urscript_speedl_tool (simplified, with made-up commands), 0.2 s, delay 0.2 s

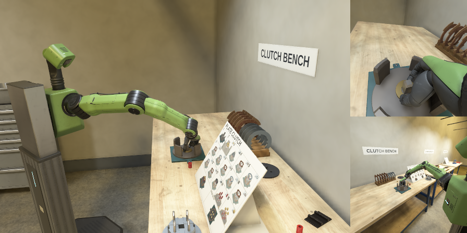R 39 611 1270, -31 93 20, 56 1 83, 23, tips 17 20 124, 16 73 124, 6 44 69, -10 40 61. Base. Camera 646, -2 32 95, 100 5 0

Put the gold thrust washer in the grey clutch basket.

speedl(in_tool([0.016, -0.001, -0.037, 0.07, 0.01, -0.19]), a=5)
rq_move(144)
set_thumb([0.001, -0.052, -0.002])
set_index([0.002, 0.050, -0.002])
set_middle([0.000, -0.001, 0.017])
set_ring([0.000, 0.002, 0.017])
set_base([0.000, 0.000, 0.00])
